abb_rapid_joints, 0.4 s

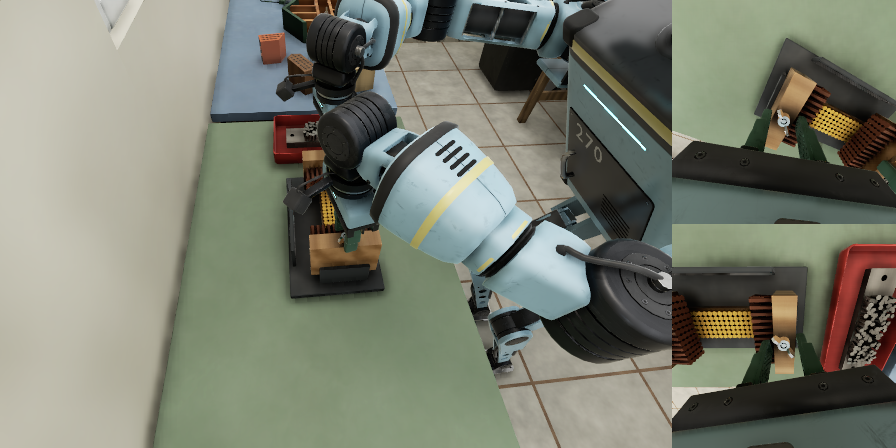R joints 122 17 -83 68 -91 98 38, 613 -106 130, 0 0 -100, 22 -97 0, 35. L joints 123 17 -84 68 -90 98 64, 613 104 130, 0 0 -100, 23 -97 0, 35. Torso joints 368. Base. Camera 683 431 596, -10 -60 -80, -99 11 4
T_ROB_R: MoveAbsJ [122.3,17.2,-83.2,67.7,-90.6,97.9,37.6], vmax, fine, tool0;
T_ROB_R: g_MoveTo 34.7;
T_ROB_L: MoveAbsJ [122.7,17.1,-83.7,67.8,-90.5,97.6,64.1], vmax, fine, tool0;
T_ROB_L: g_MoveTo 34.7;
Set_torso [367.9];
Set_base [0.0,0.0,0.0];

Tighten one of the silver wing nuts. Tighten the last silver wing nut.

T_ROB_R: MoveAbsJ [125.5,19.4,-81.6,72.6,-91.1,98.2,40.4], vmax, fine, tool0;
T_ROB_R: g_MoveTo 59.7;
T_ROB_L: MoveAbsJ [126.2,19.2,-82.3,73.0,-91.4,98.1,63.8], vmax, fine, tool0;
T_ROB_L: g_MoveTo 60.8;
